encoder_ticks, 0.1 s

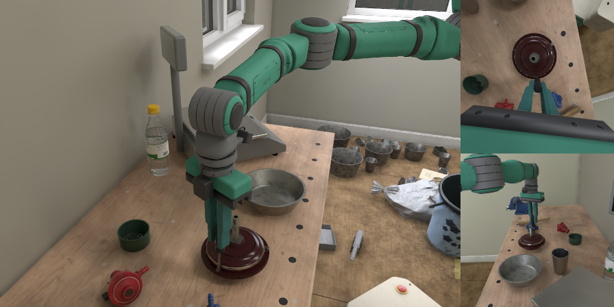R joints -66 91 -98 57 -85 84 -162, 26 758 129, 0 0 -100, -97 -25 1, 17. Camera -455 1011 637, 75 -43 -50, -50 -87 1
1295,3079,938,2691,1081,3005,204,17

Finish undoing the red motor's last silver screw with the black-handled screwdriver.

1295,3079,936,2693,1078,3004,205,8
